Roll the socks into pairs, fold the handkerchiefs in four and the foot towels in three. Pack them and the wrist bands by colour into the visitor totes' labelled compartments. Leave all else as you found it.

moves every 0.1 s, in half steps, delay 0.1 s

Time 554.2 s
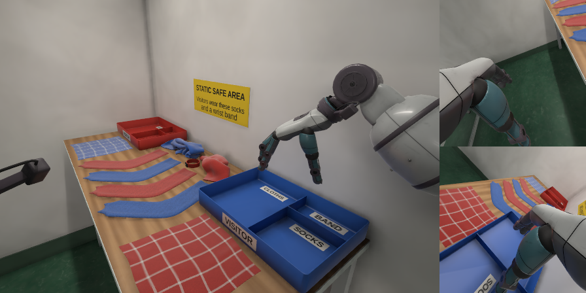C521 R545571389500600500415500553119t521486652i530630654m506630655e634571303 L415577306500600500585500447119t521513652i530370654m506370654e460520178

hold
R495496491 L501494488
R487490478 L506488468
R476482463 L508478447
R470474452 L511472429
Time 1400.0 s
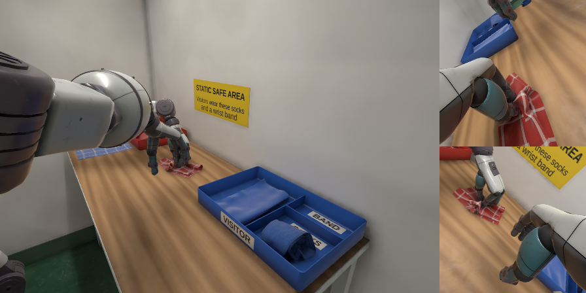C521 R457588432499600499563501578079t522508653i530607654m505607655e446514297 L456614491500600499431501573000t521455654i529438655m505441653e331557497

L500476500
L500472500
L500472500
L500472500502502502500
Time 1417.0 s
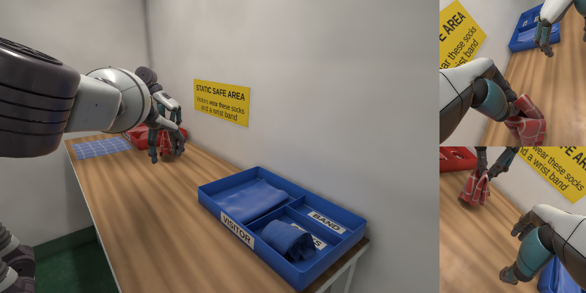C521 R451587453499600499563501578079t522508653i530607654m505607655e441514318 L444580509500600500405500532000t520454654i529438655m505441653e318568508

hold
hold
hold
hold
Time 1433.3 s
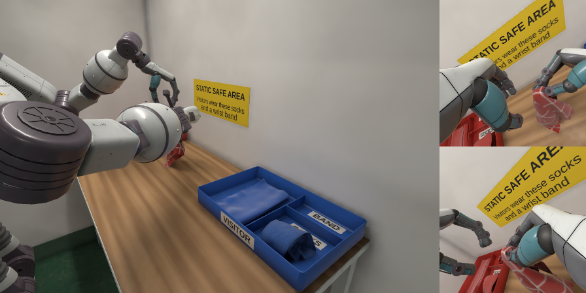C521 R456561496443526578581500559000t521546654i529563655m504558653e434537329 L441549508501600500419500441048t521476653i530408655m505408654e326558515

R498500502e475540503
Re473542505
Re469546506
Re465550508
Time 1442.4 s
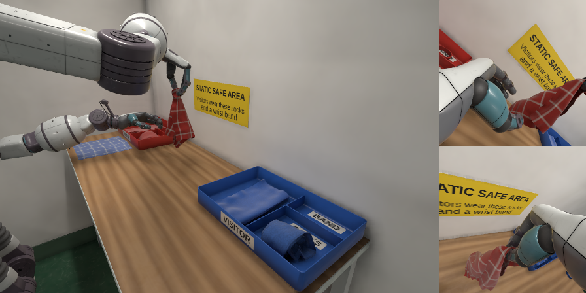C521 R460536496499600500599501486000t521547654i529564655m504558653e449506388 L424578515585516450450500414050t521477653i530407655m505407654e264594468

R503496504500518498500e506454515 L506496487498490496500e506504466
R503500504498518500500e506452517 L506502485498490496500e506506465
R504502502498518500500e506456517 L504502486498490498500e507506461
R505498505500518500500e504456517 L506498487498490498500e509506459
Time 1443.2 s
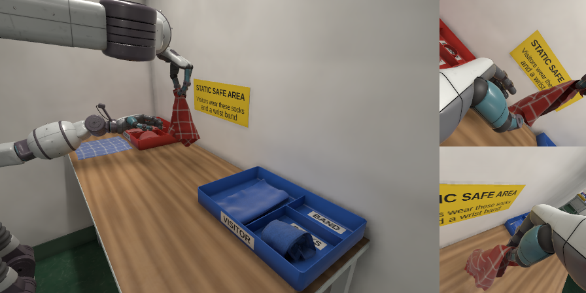C521 R461535498500600500592500461000t521547654i529564655m504558653e450488395 L426577510592511463463500407050t521477653i530407655m505407654e268596451

R504500502500514500500e498474514 L503500490498492498500
R504498502500512500500 L503498492500494498500
R502500502498508500500e499486510 L501500494500496498500e504500482
R500500502500504500500e499488506 Le501500494
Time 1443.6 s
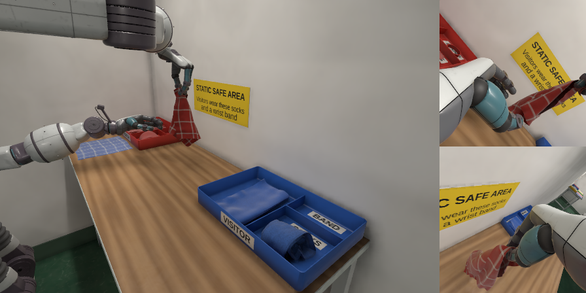C521 R462535498500600500588500453000t521547654i529564655m504558653e450485398 L427577508594509467467500406050t521477653i530407655m505407654e270596444

R500498502500502500500 L500500500500498500500e500500500
hold
hold
hold
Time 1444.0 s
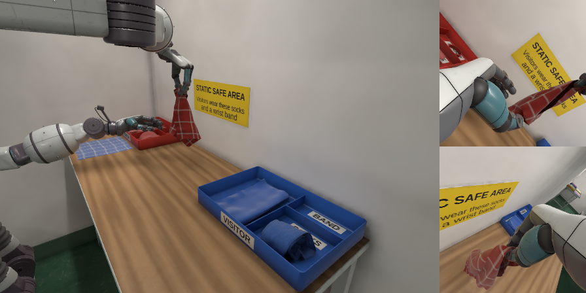C521 R462535498500600500588500452000t521547654i529564655m504558653e450484398 L427577508594509468468500405050t521477653i530407655m505407654e270596443

hold
R500500500
hold
hold
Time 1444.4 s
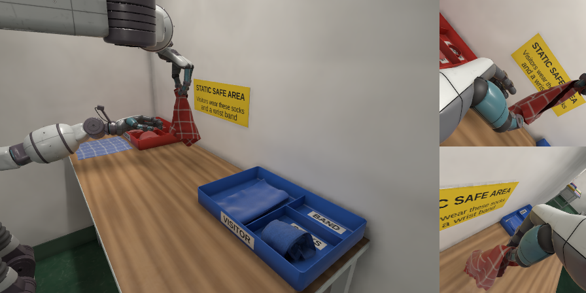C521 R462535498500600500588500452000t521547654i529564655m504558653e450484398 L427577508594509468468500405050t521477653i530407655m505407654e270596443

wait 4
L502500500
L506500501500502500500t500503500i500496500m500497500
L510498503500506500500t500507500i500493500m500493500
L513498506500508500500t500508500i500492500m500492500
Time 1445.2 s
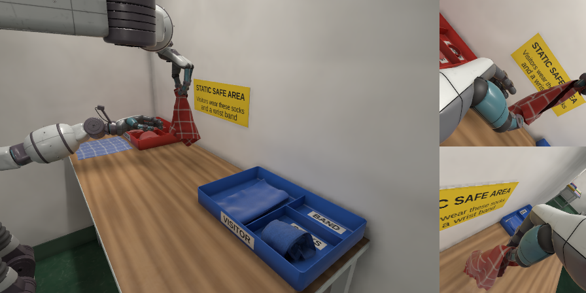C521 R462535498500600500588500452000t521547654i529564655m504558653e450484398 L427577508594509467467500406053t521479653i530405655m505405654e270596446

L517500508500510500500
L521500509498512500500
L521498509500512500500
L521498507500512500500
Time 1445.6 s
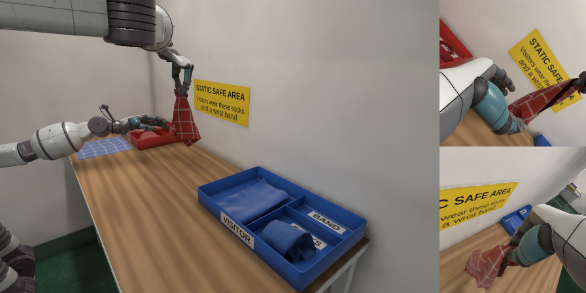C521 R462535498500600500588500452000t521547654i529564655m504558653e450484398 L431577509591509460460499408066t521485653i530399655m505398654e270595459

L519500508500510500500
L521500509500510500500
L521498509500512500500
L522498505500512500500
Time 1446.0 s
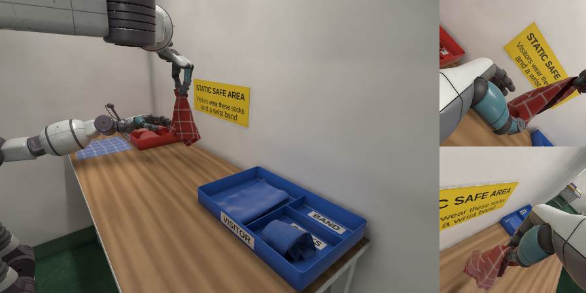C521 R462535498500600500588500452000t521547654i529564655m504558653e450484398 L436576511588508453453500412067t521485653i530399655m505398654e271593473

L522500505500510500500
L522500499500508500500
L523500493500506500500
L526498487500506500500
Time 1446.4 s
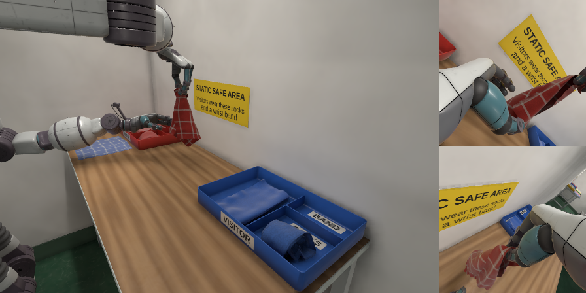C521 R462535499500600500588500452000t521547654i529564655m504558653e450484398 L440576511584508447447500415067t521485653i530399655m505398654e273590483

L526500485
L526498485500504500500
L526502483
L524500487500502500500
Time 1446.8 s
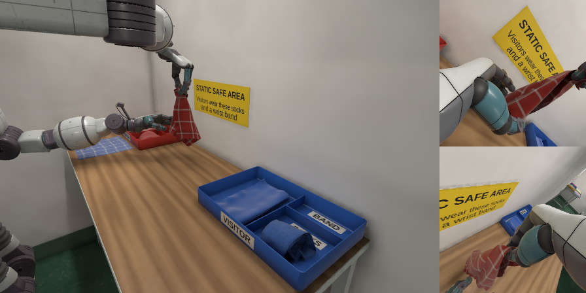C521 R462535498500600500588500452000t521547654i529564655m504558653e450484398 L446576507583508444444500417067t521485653i530399655m505398654e278590485

L522500487500502500500
L517498490
L511500491500502500500
hold
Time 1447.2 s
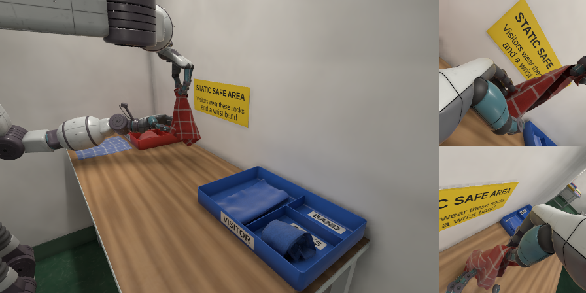C521 R462535498500600500588500452000t521547654i529564655m504558653e450484398 L450576505582508443443500418067t521485653i530399655m505398654e281590484

L502500500
hold
hold
hold
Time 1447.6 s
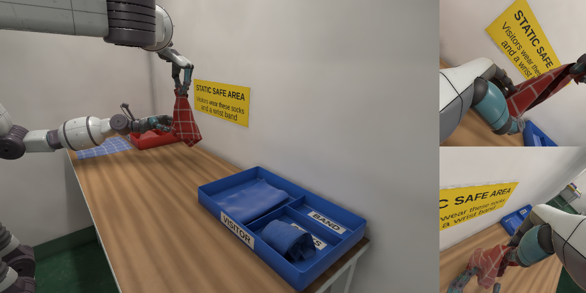C521 R462535498500600500588500452000t521547654i529564655m504558653e450484398 L450576505582508443443500418067t521485653i530399655m505398654e281589485

hold
hold
hold
hold
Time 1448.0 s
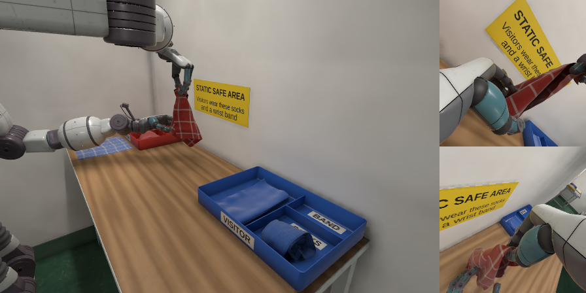C521 R462535498500600500588500452000t521547654i529564655m504558653e450484398 L450576505582508443443500418067t521485653i530399655m505398654e281589485

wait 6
Lt500497500i500501500m500501500
Lt500494500i500504500m500505500
L500500498502498500500t500494500i500505500
Lt500495500i500505500m500505500
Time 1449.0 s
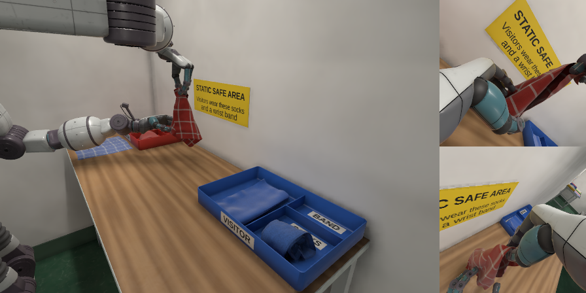C521 R462535498500600500588500452000t521547654i529564655m504558653e450484398 L450576505582508443443500418060t521482653i530401655m505401655e282590484

Lt500496500i500505500m500505500
Lt500497500i500506500m500505500
R500500500 L502500498500498500500t500497500i500506500m500505500
Lt500497500i500506500m500505500
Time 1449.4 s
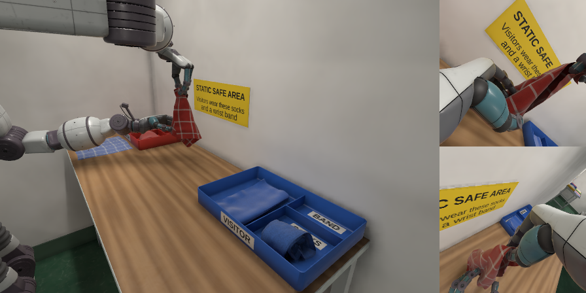C521 R462535498500600500588500452000t521547654i529564655m504558653e450484398 L450576504582509444444500417049t521477653i530408655m505407654e282590482

Lt500496500i500506500m500505500
L502500500500498502500t500496500i500506500m500505500
Lt500496500i500506500m500505500
L500500500500498500500t500496500i500506500m500505500
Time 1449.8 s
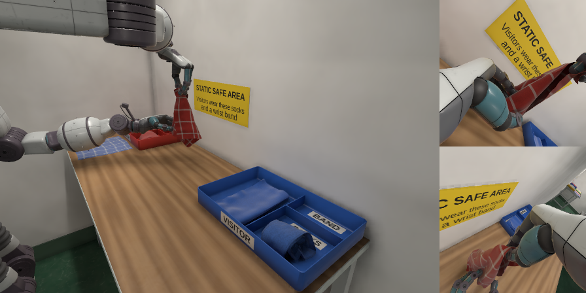C521 R462535498500600500588500452000t521547654i529564655m504558653e450484398 L451576504583509445445500417038t522473653i530416655m505414654e283591479

L500500500t500496500i500506500m500505500
L502500498500498500500t500495500i500506500m500505500
Lt500495500i500506500m500505500
L502500498500498500500t500495500i500507500m500505500
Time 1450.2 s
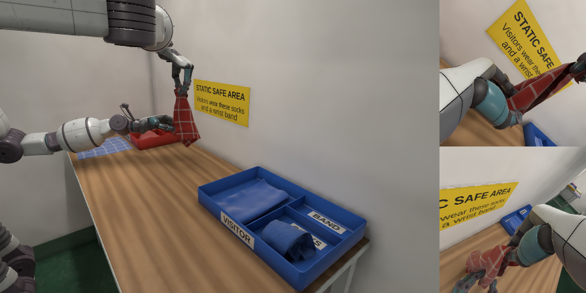C521 R462535498500600500588500452000t521547654i529564655m504558653e450484398 L451576504584509446446500416026t522468653i530423655m506420655e283591478

Lt500495500i500507500m500505500
Lt500495500i500507500m500505500
L500500500500498500500t499495500i500507499m500505500
Lt499495500i500507499m500505500
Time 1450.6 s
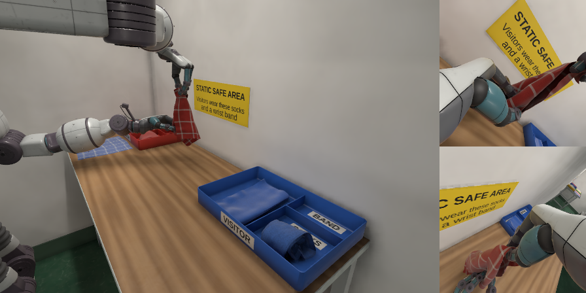C521 R462535498500600500588500452000t521547654i529564655m504558653e450484398 L451576504584509447446500416012t522462653i530432655m506427655e284592476

Lt500495500i500506499m500505500
Lt500494500i500505500m500505500
Lt500494500m500506500
Lt500494500m500506500
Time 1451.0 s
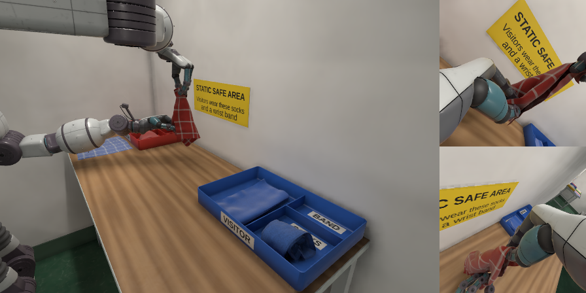C521 R462535498500600500588500452000t521547654i529564655m504558653e450484398 L451576504584509447447500415001t521456654i530437655m506433655e284592475

Lt500492499m500506499
Lt501485496i499509497m501504498
Lt503473490i499517493m501507496
Lt505464484i498524489m501509494
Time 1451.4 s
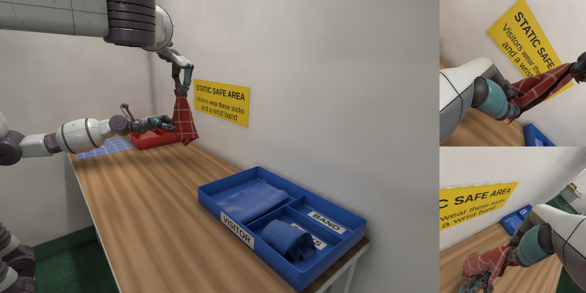C521 R462535498500600500588500452000t521547654i529564655m504558653e450484398 L451576504584509447447500415000t521455654i530437655m506439654e284592475

Lm501509495
Li496522490
hold
hold
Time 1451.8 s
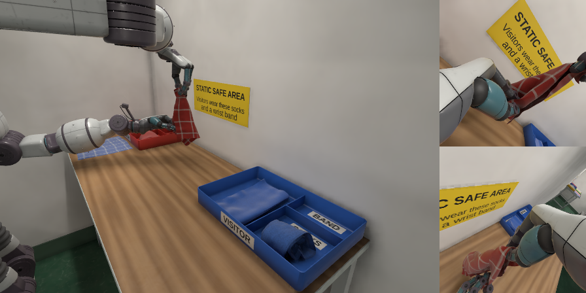C521 R462535498500600500588500452000t521547654i529564655m504558653e450484398 L451576504584509447447500415000t521454654i532438655m507440653e284592475

Lt504465485
hold
hold
L498498504502502500500
L493496507502504502500
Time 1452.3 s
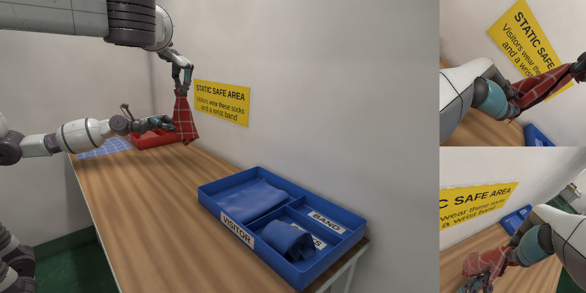C521 R462535498500600500588500452000t521547654i529564655m504558653e450484398 L451576504584509447447500415000t521454654i532438655m507440653e284592476

L486492514502504504500
L480492518503506504500
L477490521503508504500
L477490521503510504500
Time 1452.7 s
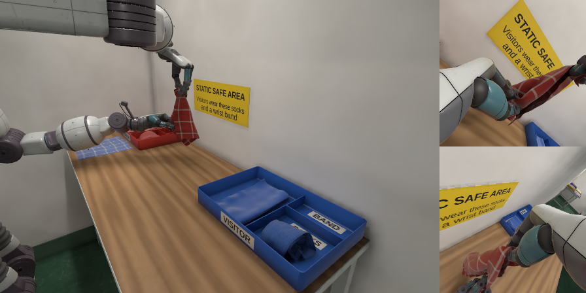C521 R462535498500600500588500452000t521547654i529564655m504558653e450484398 L448575507582512444444501417000t521454654i532438655m507440653e280590483

L477490521503510504500
L477492519503510504500
L482492518502508504500
L488494513502506502500
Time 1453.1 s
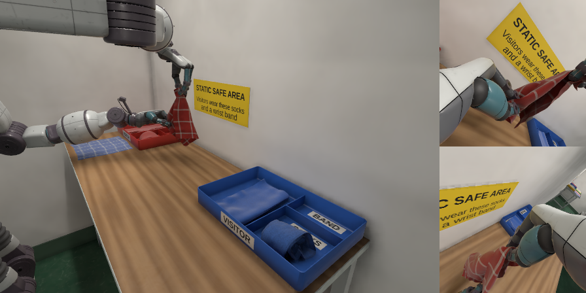C521 R462535498500600500588500452000t521547654i529564655m504558653e450484398 L443573511578516440439500421000t521454654i532438655m507440653e275586495

L493496505
hold
hold
hold
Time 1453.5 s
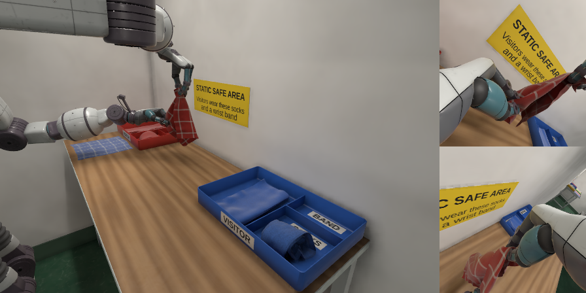C521 R462535498500600500588500452000t521547654i529564655m504558653e450484398 L442572512577517438437500422000t521454654i532438655m507440653e274585497

hold
hold
hold
hold
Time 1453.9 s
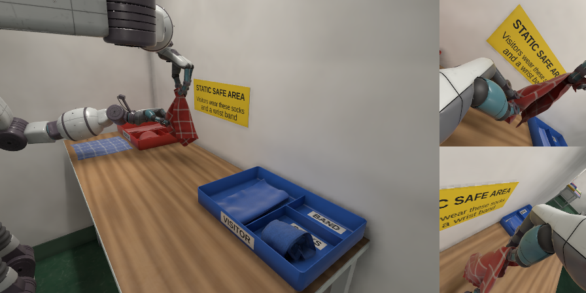C521 R462535498500600500588500452000t521547654i529564655m504558653e450484398 L442572512577517438437500422000t521454654i532438655m507440653e274585497

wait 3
R498502498500494500500e501490492 L498500502502502502500
R497504496500488500500e504480484 L494498503505504505500
R495502491500482500500e509468477 L489492505507504507500
R493506489500478500500e509462473 L485494504507506509500
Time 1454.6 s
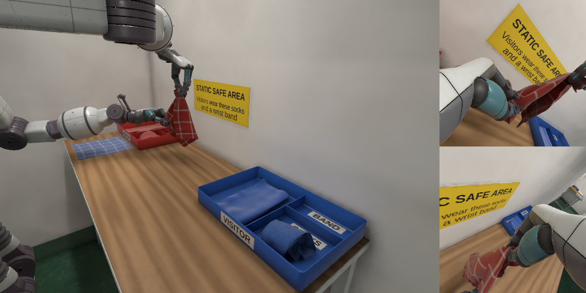C521 R462535498500600500590500457000t521547654i529564655m504558653e450480396 L441572512575520437436501423000t521454654i532438655m507440653e273584500

R492508487502476500500e510460469 L485494504507508509500
R491504489502476500500e508470467 L485488504509508509500
R491510489500476502500e508488467 L485494504509508509500
R491512489500474502500 L485494504509508509500
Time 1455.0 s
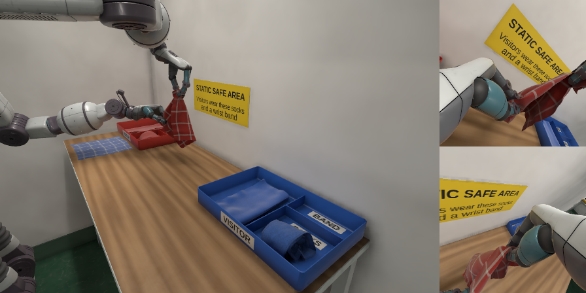C521 R460537495501600500596499473000t521547654i529564655m504558653e452474389 L438571513571529435432501427000t521454654i532438655m507440653e271581505

R492508487502474500500 L485490504511508509500
R490508485502476500500 L484490502511508509500
R488510486500476502500 L484492500509508509500
R490508487500474502500 L486492500509508509500
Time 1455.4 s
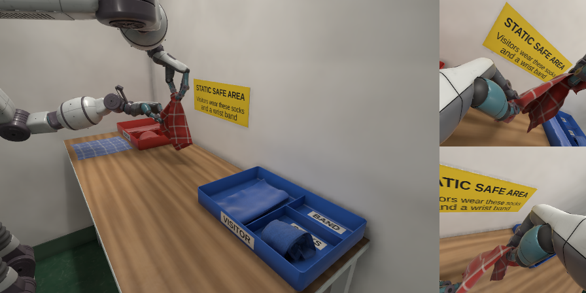C521 R458539493501600500600499491000t521547654i529564655m504558653e454475382 L434570514565538434428502430000t521454654i532438655m507440653e270577511

R490510487500474500500 L486492502509510509500
R490512487502474500500 L484492502509510509500
R488512486502474502500 L484492500509508509500
R488510484502474500500 L486492500509508509500
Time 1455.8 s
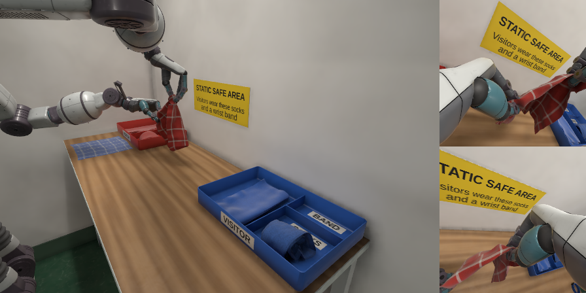C521 R455542490500600500599500510000t521547654i529564655m504558653e455476374 L431569514558546433424501435000t521454654i532438655m507440653e268573517

R488510486502476500500 L486490498509508509500
R488510486500476500500 L484490498509508509500
R488512486500476502500 L484492496511508511500
R488510484500476502500 L486492498513508512500
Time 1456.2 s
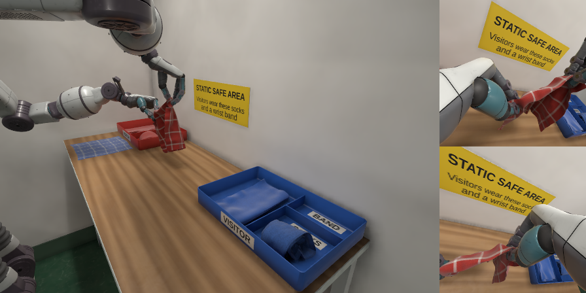C521 R453544487501600500596500528000t521548654i529564655m504558653e455477367 L427567513551554434421500439000t521454654i532438655m507440653e268569522

R488512484502480500500 L486490496517506512500
R486512484502486500500 L485490494520506515500
R484514484500488500500 L485488494522504515500
R484512484500488502500 L485488494524504515500
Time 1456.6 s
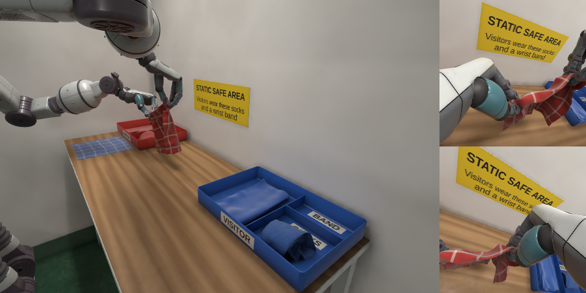C521 R450546484500600500591500540000t521548653i529564655m504558653e455478361 L424566513543567440418501442000t521454654i532438655m507440653e268565527

R484514484500488502500 L485490492524504517500
R484514484502488500500 L485490490524506517500
R486514482502488500500 L485488492524506515500
R484514484500488500500 L485490492524504517500
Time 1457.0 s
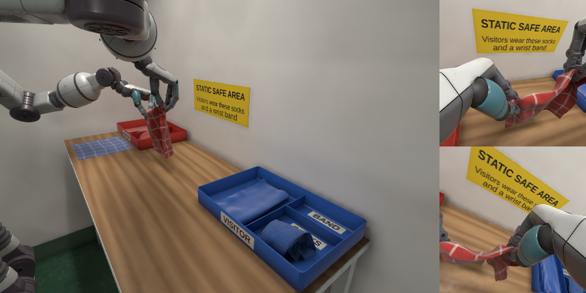C521 R447549481500600500588500548000t521548653i529564655m504558653e455480356 L420564512534581451417501445000t521454654i532438655m507440653e271560532

R482514484500488500500 L485488490524504517500
R482516484500488502500 L485490488524504517500
R482516482500488502500 L485490488524506515500
R482514482500490500500 L485490488524506515500
